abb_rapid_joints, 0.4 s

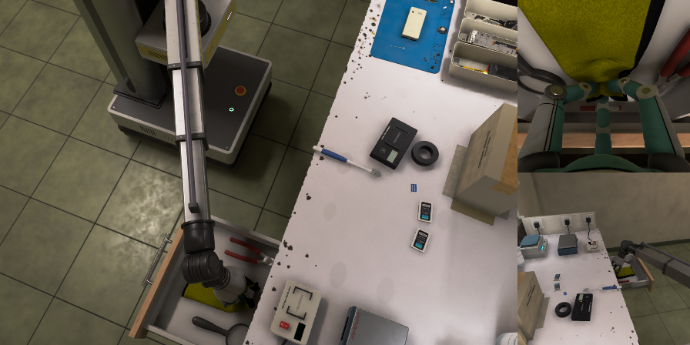R joints 61 198 198 23 -79 -125, 555 -733 41, 43 1 -90, 44 87 22, 7, tips 0 -17 144, 15 5 143, -1 -1 145. Torso joints 273. Camera 637 -836 1242, -14 35 -93, 93 36 0
MoveAbsJ [61.4,198.4,198.4,22.7,-78.7,-124.5], vmax, fine, tool0;
g_MoveTo 7.1;
Set_thumb [0.0,-17.4,143.6];
Set_index [15.0,5.4,143.5];
Set_middle [-0.6,-1.2,145.0];
Set_torso [273.4];

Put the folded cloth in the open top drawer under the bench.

MoveAbsJ [58.4,211.1,211.1,12.9,-82.6,-119.9], vmax, fine, tool0;
g_MoveTo 18.1;
Set_thumb [0.0,2.7,132.4];
Set_index [-13.2,-7.3,124.0];
Set_middle [29.1,-16.7,116.0];
